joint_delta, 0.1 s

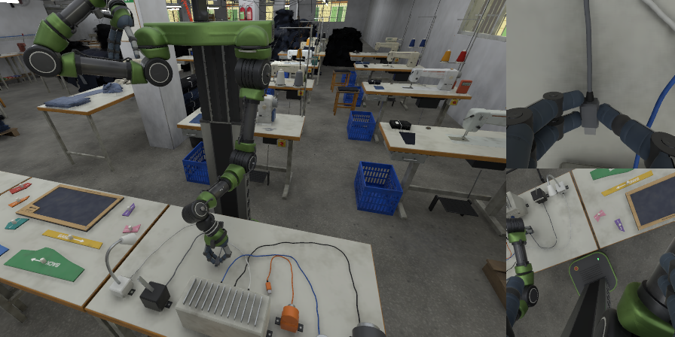R joints 47 96 141 -48 104 37, 239 -233 1528, 28 -1 -96, -32 -94 -8, 126, tips 0 -75 146, 12 74 147, -12 74 147. L joints -15 12 81 -40 -98 -76, 548 166 842, 10 -1 -99, 0 100 -1, 11, tips 0 14 144, 12 -15 146, -12 -14 146. Torso joints 701. Base. Camera 1058 434 1646, -81 -19 -56, -21 98 -2

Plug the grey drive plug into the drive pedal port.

R498499500499502501500 L534549486534542404489t500477489i500521491m500522490 B500500500
